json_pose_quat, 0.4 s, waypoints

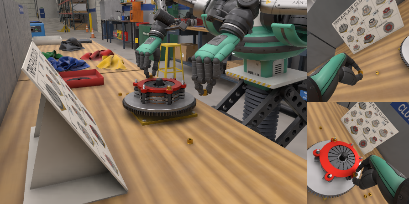R 448 -84 121, -1 0 -100, 87 49 -1, 9, tips 15 30 124, 15 64 125, 6 43 74, -10 40 66, -21 39 59. L 447 287 160, 0 -2 -100, -98 -17 0, 1, tips 15 -36 124, 16 -59 125, 7 -45 63, -10 -43 56, -22 -42 51. Base. Camera 797 820 342, -35 -88 -32, -93 37 -1
{"right": {"position": [0.448, -0.084, 0.121], "rotation": [0.004, -0.506, -0.862, 0.005], "gripper": 0.009, "thumb": [0.015, 0.030, 0.124], "index": [0.015, 0.064, 0.125], "middle": [0.006, 0.043, 0.074], "ring": [-0.010, 0.040, 0.066], "little": [-0.021, 0.039, 0.059]}, "left": {"position": [0.447, 0.287, 0.160], "rotation": [0.005, 0.766, -0.643, 0.006], "gripper": 0.001, "thumb": [0.015, -0.036, 0.124], "index": [0.016, -0.059, 0.125], "middle": [0.007, -0.045, 0.063], "ring": [-0.010, -0.043, 0.056], "little": [-0.022, -0.042, 0.051]}, "base": [0.000, 0.000, 0.000]}

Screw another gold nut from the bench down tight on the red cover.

{"right": {"position": [0.450, -0.083, 0.121], "rotation": [0.004, -0.216, -0.976, -0.002], "middle": [0.006, 0.044, 0.075], "little": [-0.021, 0.039, 0.060]}, "left": {"gripper": 0.000, "thumb": [0.016, -0.049, 0.120], "index": [0.018, -0.046, 0.120], "ring": [-0.011, -0.042, 0.056], "little": [-0.021, -0.040, 0.052]}}
